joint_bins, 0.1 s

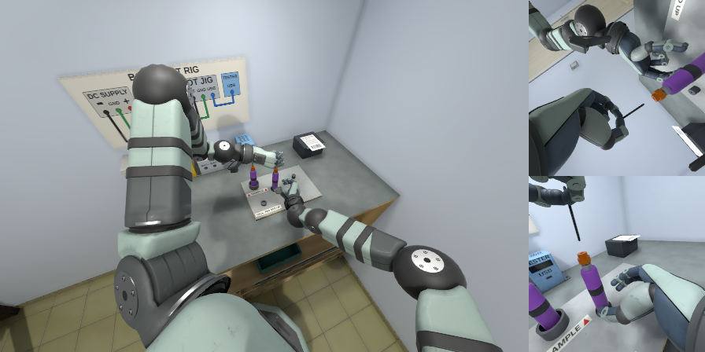R joints 86 -15 61 73 8 41 9, 509 288 57, 11 85 -51, 99 -13 1, 40, tips 13 13 104, 20 65 105, 5 66 105, -8 34 55. L joints 140 31 -35 112 -78 -2 -149, 520 309 194, 94 -6 -32, 6 100 -1, 0, tips 14 -32 90, 17 -43 92, 5 -38 55, -9 -35 49. Torso joints 679. Base. Head 39 47. Camera 115 54 611, 53 42 -74, 63 -78 0

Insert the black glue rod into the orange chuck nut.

125 122 127 118 128 125 127 129 128 128 128 128 128 128 128 128 128 128 128 128 128 134 131 125 131 123 126 0 128 128 128 128 128 128 128 128 128 128 128 128 128 128 128 128 128 128
